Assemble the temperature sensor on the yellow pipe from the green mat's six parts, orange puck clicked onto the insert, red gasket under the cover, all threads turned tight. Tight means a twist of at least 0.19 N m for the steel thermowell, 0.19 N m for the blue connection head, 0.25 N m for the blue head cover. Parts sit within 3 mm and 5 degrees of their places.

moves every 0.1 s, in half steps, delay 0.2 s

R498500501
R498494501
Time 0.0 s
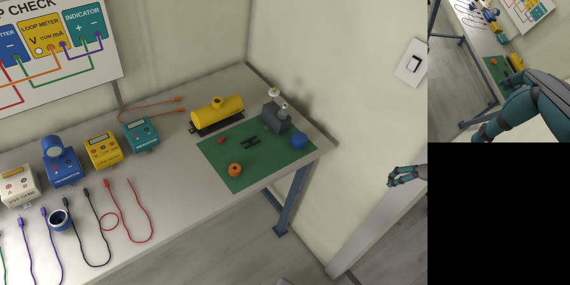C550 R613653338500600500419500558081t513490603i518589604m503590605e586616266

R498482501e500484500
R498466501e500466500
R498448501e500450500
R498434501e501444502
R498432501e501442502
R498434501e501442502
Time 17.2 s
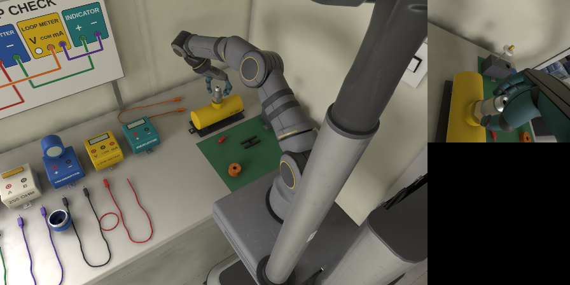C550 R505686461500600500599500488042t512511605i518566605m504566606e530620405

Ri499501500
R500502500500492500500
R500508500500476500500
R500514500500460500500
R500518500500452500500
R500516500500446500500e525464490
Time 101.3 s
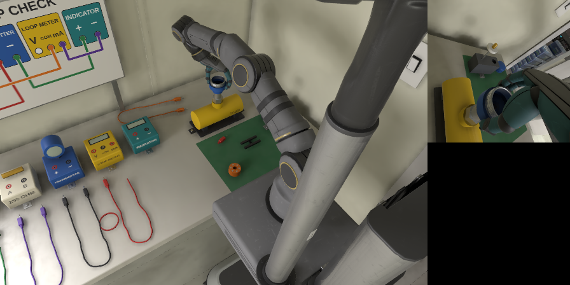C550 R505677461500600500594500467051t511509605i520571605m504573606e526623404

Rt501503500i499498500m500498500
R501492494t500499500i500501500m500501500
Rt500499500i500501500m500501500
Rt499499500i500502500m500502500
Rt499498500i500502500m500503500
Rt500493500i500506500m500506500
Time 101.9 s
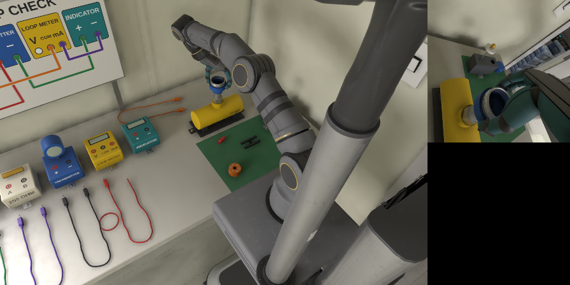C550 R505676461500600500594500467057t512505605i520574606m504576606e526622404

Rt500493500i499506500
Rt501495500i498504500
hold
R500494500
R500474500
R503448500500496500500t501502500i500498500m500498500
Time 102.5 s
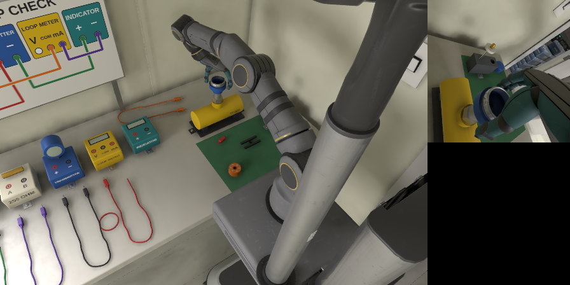C550 R505676461500600500594500467069t512499605i518580606m504581606e526622404

R508420501500486500500t500508500i500492500m500492500
R522410504501474502500t500511500i500489500m500489500
R557438504500462500500t500510500i500490500m500489500
R593478507500456500500t500510500i500489500m499488500e579396466
R621514507500454500500t500510500i500489500m499488500e591400459
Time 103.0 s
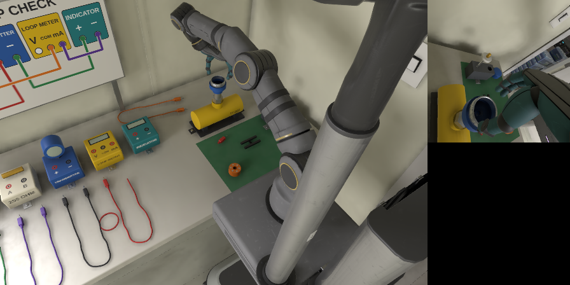C550 R509663461500600500598500480047t513509605i518569606m504569606e528615401

R632532506500454500500t500510500i500495500m500494500e592412457
R637540506500454500500t500501499i500497499m500497499
R637542506500456500500t500503499i500494499m500496499
R637542506500456500500t500502500i500497500m500497500
R629540506500458500500t500504500i500499500m500499500
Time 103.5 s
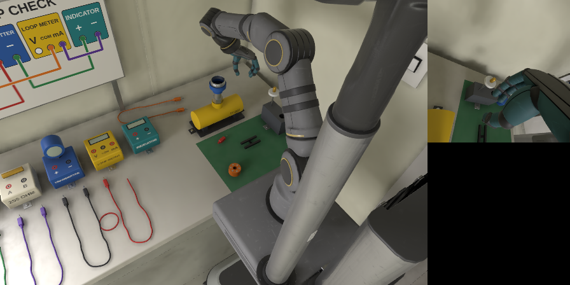C550 R535669462500600500599500511027t513518604i518558605m503558605e545598393

R608532504500464500500t501510498i499496499m500497499
R584526504500472500500t500501500i500499500m500499500
R557518504502482499500i500501500m500501500
R537512503502488499500
Rm500501500
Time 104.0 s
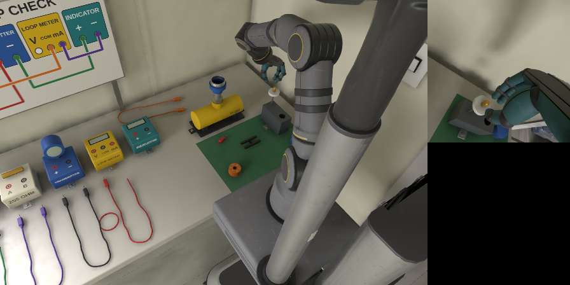C550 R554675463500600500595500532022t513522604i518557605m503557605e552592386

hold
R503500500
hold
hold
R501516504
R500534507t500503500i500499500m500497500
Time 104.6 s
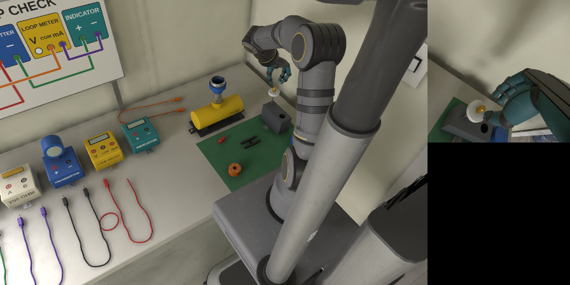C550 R556676463500600500594500534024t513521604i518558605m503558605e553591386

R500546507t500504500i500496500m500496500
R501546504
R501534502t500501500i500501500m500499500
Rt500505499i500498500m500498500
Rt500501500i500499500m500499500
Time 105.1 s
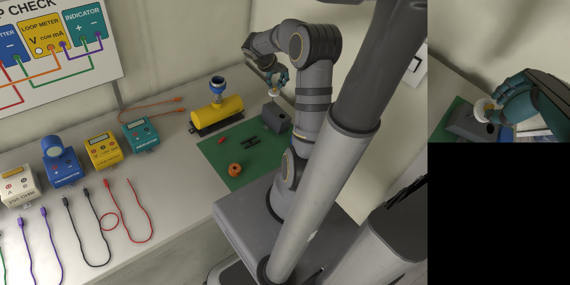C550 R556683464500600500594500534018t513525604i518556605m503554605e553594389

Rt500504499i500497500
Rt500502500i500497500m500496500
Rt500503500i500496500m500495500
Rt500502501i500496500m500495500
Rt500503500i500496500m500495500
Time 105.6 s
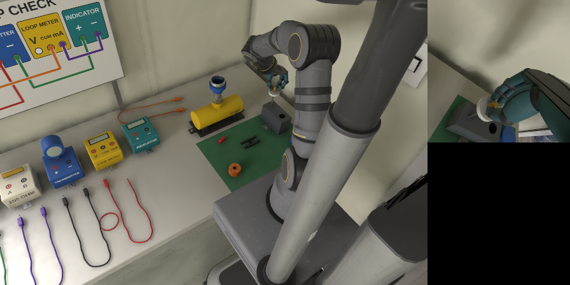C550 R556684464500600500594500534010t513529604i518552605m503550605e553594390

Rt500498500i500496500m500499500
Ri500496500
Rt500499500i500495500m500501499
Ri500495500
Rt500502500i500499500m500499500
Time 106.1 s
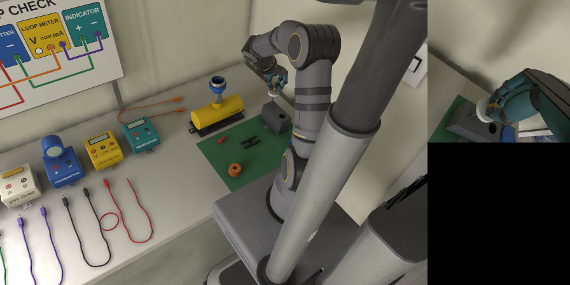C550 R556684464500600500594500534008t513527604i518546606m503548605e553594390

Rt500505499i500499499m500497500
Rm500498500
R500498500t500505499i500498499m500497499
R500490500i499497499
R500478500t500505499m501496499
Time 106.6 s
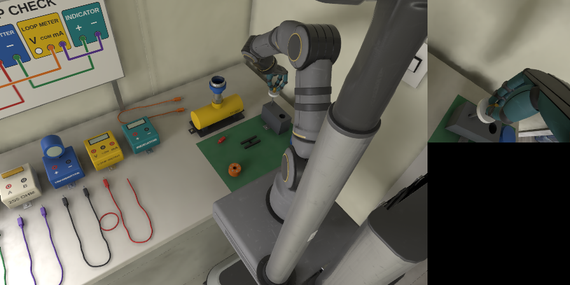C550 R556684464500600500594500534005t513529604i518544605m503548605e553594390

R500460500
R500444500t500506498i500497499
R500426500
R500412500i500498499m500496498
R501402502t500507498i500498499
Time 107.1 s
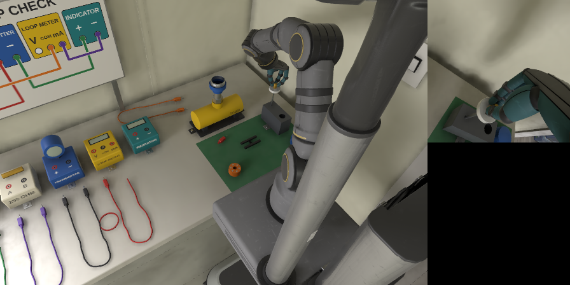C550 R556674464500600500594500534004t513529604i518543605m504548606e553592386

R501402502i500497499m500495498
R500416500t500508498
R500434500
R498460501
Rm500494497
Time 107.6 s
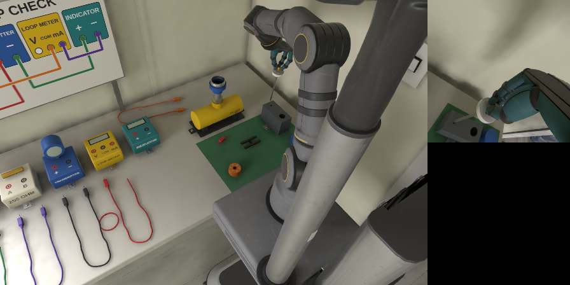C550 R556659464500600501594500534003t513530604i518543605m504548606e553588380

hold
R500498500
hold
hold
R498478501499494498500
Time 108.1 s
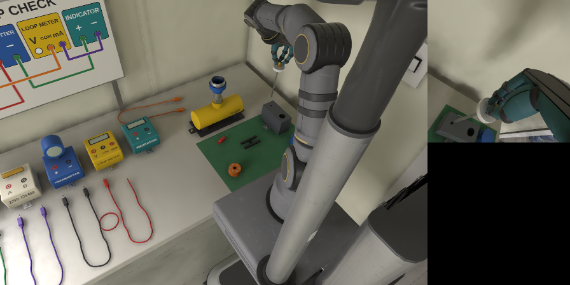C550 R556656464500600500594500534003t513530604i518543605m503547606e553588380

R493454500499486498500
R480422500499474498500
R462404498499466498500
R435402495498458497500
R409410493498456497500
R387428493498456497500
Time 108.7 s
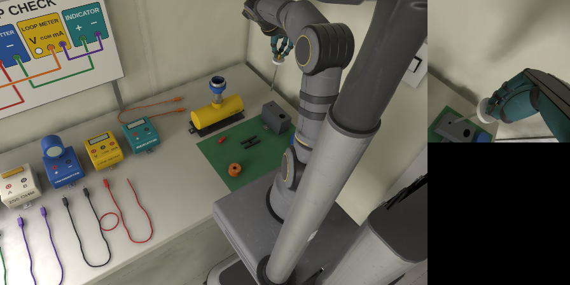C550 R551643464501600500587499549003t513530604i518543605m503547606e552586375

R374446492499458498500e487504502
R367458489499460498500
R365464490499460498500t499507498i500499500m501494497
R364464489499460498500
R367468489500462497500
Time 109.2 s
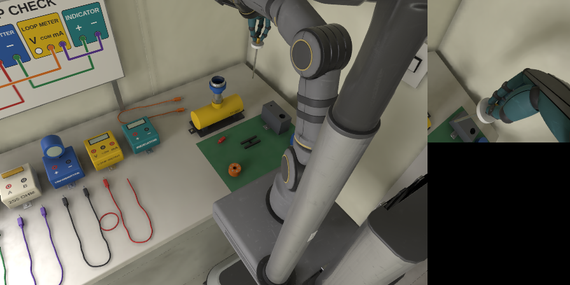C550 R527631462503600499570498572003t513530604i518543605m503547606e549586374

R385484491500464497500
R409502493500468497500
R443518496500476500500
R470528499500484500500
R490532500
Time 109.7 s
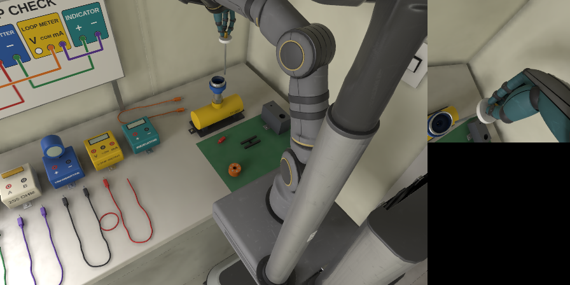C550 R506629461506600500551497586003t513530604i518543605m504547606e544589378

R498530501
R501526502
R501522502
hold
hold
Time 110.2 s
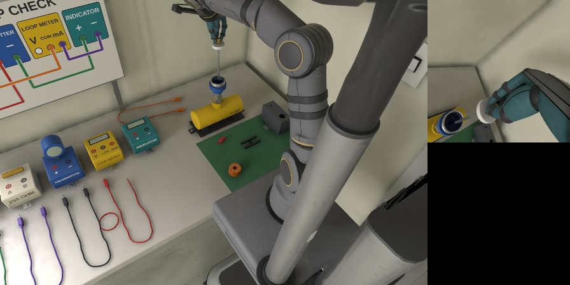C550 R504635461506600500548497588003t513530604i518543605m504547606e544589378

hold
hold
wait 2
R500504503
R498508504
R496516505
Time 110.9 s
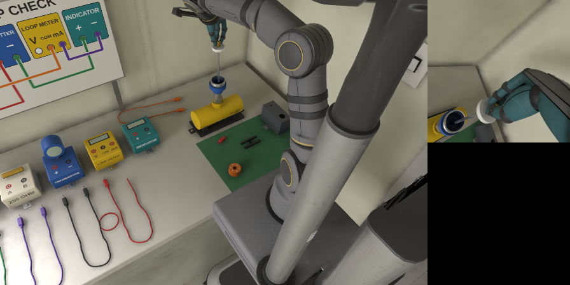C550 R504636461505600500548497588003t513530604i518543605m504547606e544589378

R498522504
R497530502
R498534501500498500500
R500538500
R503542500
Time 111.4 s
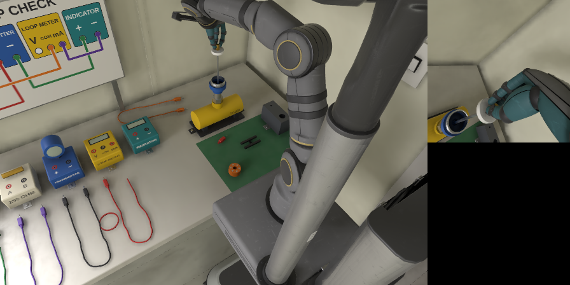C550 R503640462505600500548497588003t513530604i518543605m504547606e544589379

R504546499502500503500
R506552498502500506500
R508560497
R506568498501500504500e507502510
R504582499
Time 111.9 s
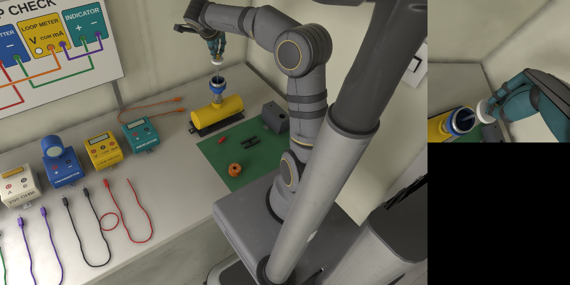C550 R504651461503600501547497588003t513530604i518543605m504547606e544589379

R503590500
R500588500
R500578500
R500558500
R500540500t499506498m500495497
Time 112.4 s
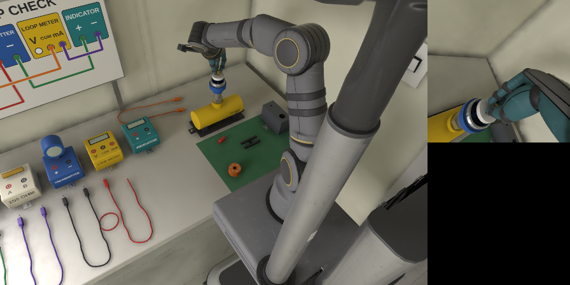C550 R504666461503600501548498588003t513530604i518543605m504547606e544591383

Rt500502499i500500499m500498499
R502510499t500499500i500501500m500501500
Rt500499500i500502500m500501500
Rt500498500i500502500m500502500
R501500502t500497500i500503500m500502500
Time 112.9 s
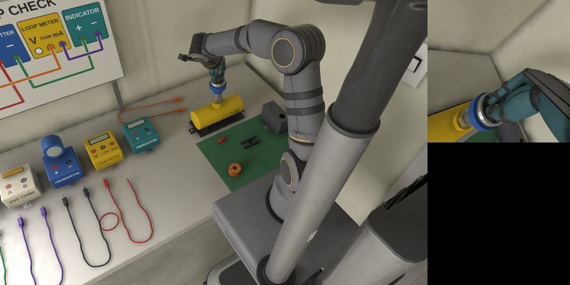C550 R504671461503600501548498588005t513528605i518544605m503549606e543592385

Rt500495500i500507501m500505500
Rt500498500i500508501m500504500
Rm500503500
Rt499501500
Rm500503500
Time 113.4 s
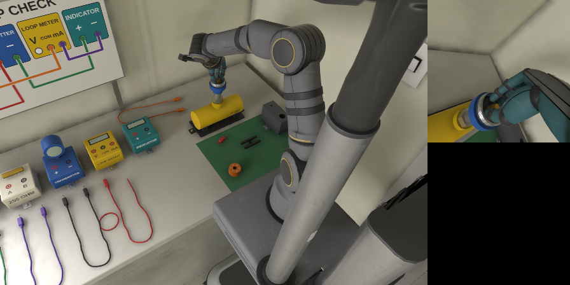C550 R504671461503600501548498588014t513525605i518552605m504552605e543592385

hold
Ri499502500
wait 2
R501476502500502500500i500502500m500502501
R503452498500504500500t500497500i500505500m500506501
R508438477500510500500t500492500i500511500m500510501
R514444448500514500500t500486500i500514500m500513500
R523480415498518501500t500483500i500515500m500514500
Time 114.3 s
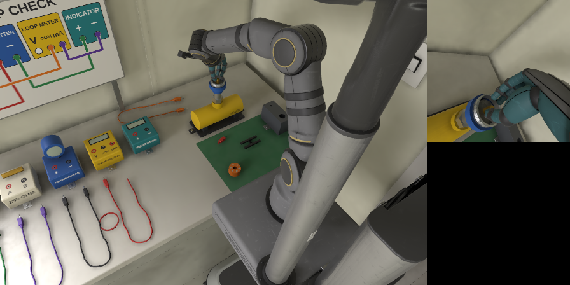C550 R505666460503600501549497587023t512523605i517558605m503558605e544591383

R530518390498520501500
R534546375498520501500
R536560368498520501500
R537564366498520501500
R537566366498520501500
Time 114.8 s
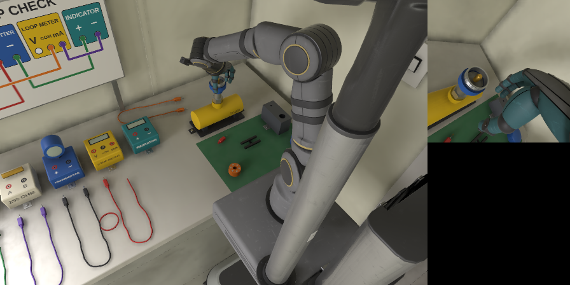C550 R510669437501600501561498579054t512506605i517572605m503572605e546585369

R536570368498520501500
R537574373497522500500
R534588382497522500500
R530602395497522500500
R524616414498522501500
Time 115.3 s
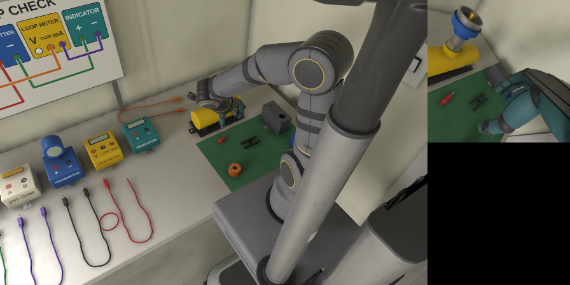C550 R516684412501600501571499570054t512506605i517572605m503572605e547583360

R520624434498522501500e448538599
R514614458498518501500
R509596474498514501500
R503568488500510503500
R502544496
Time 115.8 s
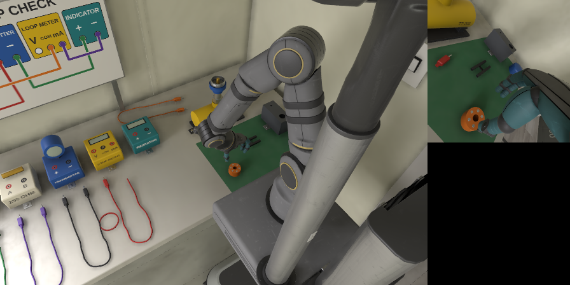C550 R519704401501600500579499561054t512506605i517572605m503572605e538589376

R500524500
hold
hold
hold
hold
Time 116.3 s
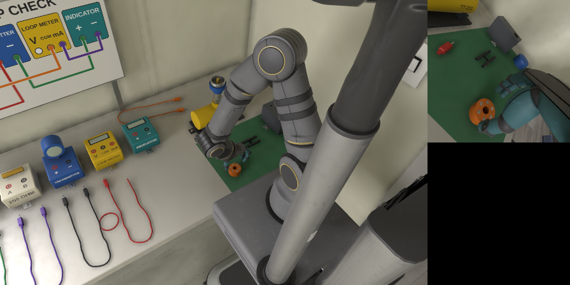C550 R519710401500600500581500559054t512506605i517572605m503572605e534593381

R502512499
R502526499t500503500i500497500m500497500
R502536499t500502500i500498500m500499500e471524518
R500536500t501507500i500496500m500498500e464520508
Rt500503500m500498500e471514501
Rt500503500i500497500
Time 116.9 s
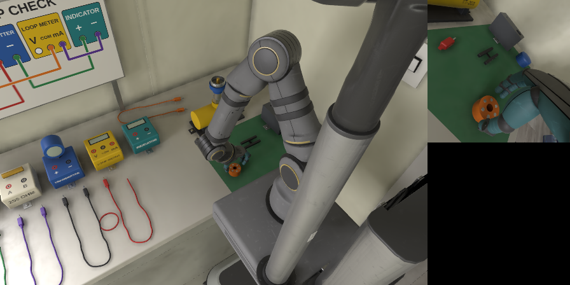C550 R519715400500600500581500559047t513510605i517569605m503570606e531596383

R501504502t499500500i501499500m500498500
Rt500502500i501498500m500497500
Rt500504500i500495500m500495500
Rm500494500
Rt500504500i500495500m500494500
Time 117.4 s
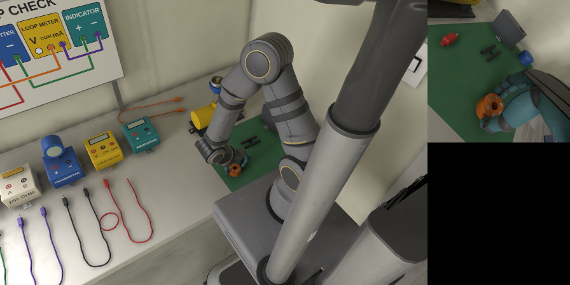C550 R519716400500600501581500559040t513513605i518565605m504565606e528597383

Rt500504500i500495500m500494500
Rt500499500i500501500m500494500
Rt500503499i500499499m500499499
Rt500508499i500496499m500499499
Rt501513498i500493499m500498499
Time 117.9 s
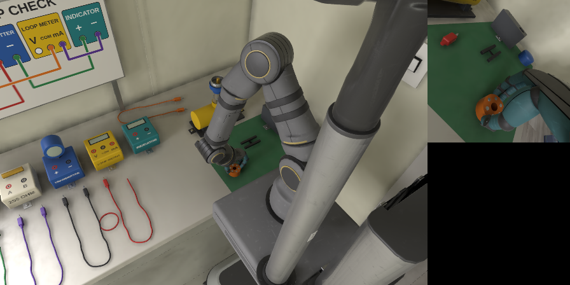C550 R519716400500600500581500559035t513514604i518562605m503561605e528597383

hold
R501498502i500493499m500495499
R501488502
R501476502
R500458500t500511498i499493499
R500444500
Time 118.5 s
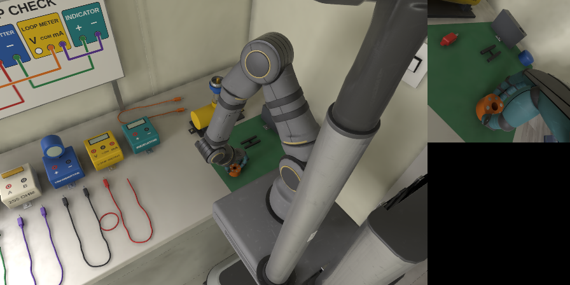C550 R519716401500600500581500559033t513515604i518561605m503561606e529596382

R500440500t500508499i499495499m500497499
R501444502
R501462502
hold
hold
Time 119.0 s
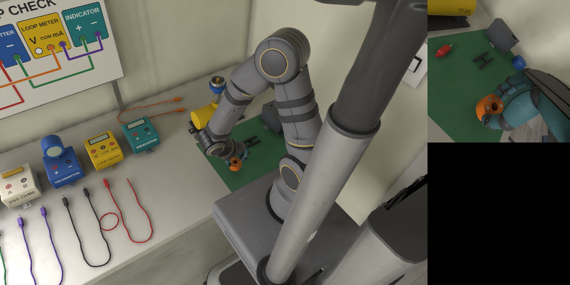C550 R519706400500600501581500559033t513515604i517561605m503561606e536589374

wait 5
R500498503
hold
hold
R501500502
hold
hold
R500478503
R500452507
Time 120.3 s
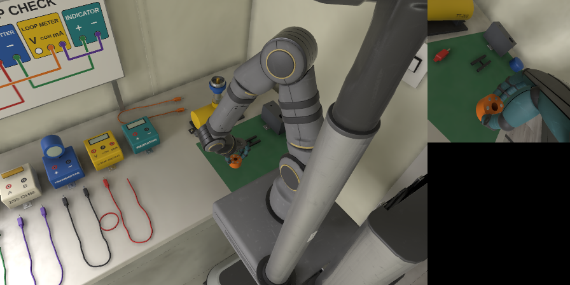C550 R519704401500600500581500559034t513515605i517561605m503561606e536588374

R497420520
R494398533
R487390554
R482392574
R477406595502500499500t499509498
